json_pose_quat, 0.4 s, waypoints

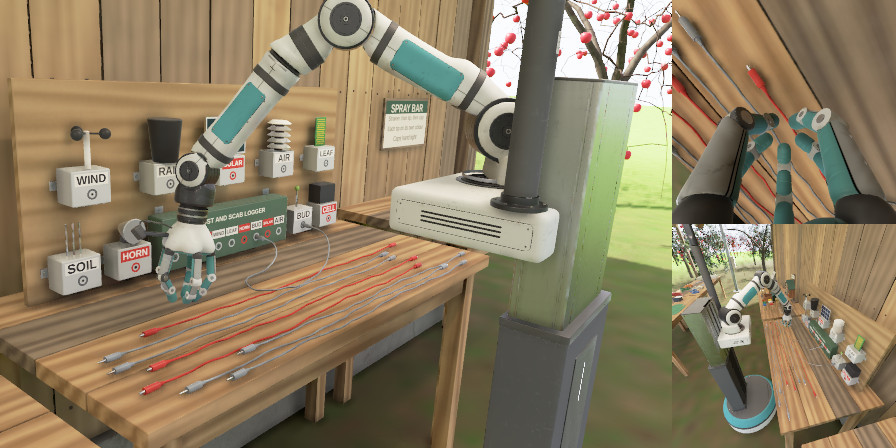R 533 384 63, -1 17 -99, 3 -99 -17, 30, tips 0 -23 147, 22 -7 146, 13 18 146, -13 19 147, -22 -7 147. Base. Camera -370 1099 514, 58 -78 -25, -79 -60 6
{"arm": {"position": [0.533, 0.384, 0.063], "rotation": [0.083, -0.996, -0.015, 0.004], "gripper": 0.030, "thumb": [0.000, -0.023, 0.147], "index": [0.022, -0.007, 0.146], "middle": [0.013, 0.018, 0.146], "ring": [-0.013, 0.019, 0.147], "little": [-0.022, -0.007, 0.147]}, "base": [0.000, 0.000, 0.000]}

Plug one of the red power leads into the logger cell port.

{"arm": {"position": [0.530, 0.450, 0.030], "rotation": [0.085, -0.996, -0.007, 0.001], "index": [0.021, -0.006, 0.146], "little": [-0.022, -0.006, 0.146]}, "base": [0.000, 0.000, 0.001]}
